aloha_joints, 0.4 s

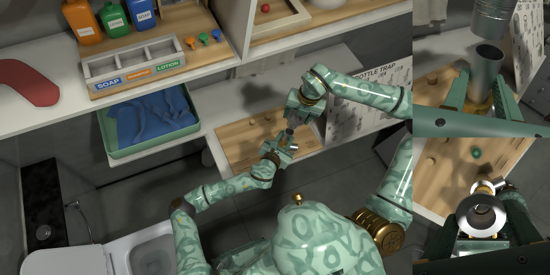R joints 140 45 -115 101 -98 109 -125, 486 -245 1091, 0 0 -100, -66 -75 0, 63. L joints 67 2 -80 103 18 -56 -110, 468 -227 985, 55 -80 -24, -83 -56 -1, 31. Torso joints 267. Base. Camera 163 199 1898, 41 -14 -90, -35 -94 -1
[1.177, 0.035, -1.403, 1.804, 0.306, -0.969, -1.919, 0.28, 2.443, 0.791, -2.010, 1.756, -1.717, 1.908, -2.177, 0.57, 0.267, 0.000, 0.000, 0.000]

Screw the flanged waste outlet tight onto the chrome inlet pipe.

[1.177, 0.035, -1.403, 1.804, 0.303, -0.969, -1.918, 0.19, 2.444, 0.794, -1.997, 1.792, -1.713, 1.905, -2.143, 0.48, 0.267, 0.000, 0.000, 0.000]
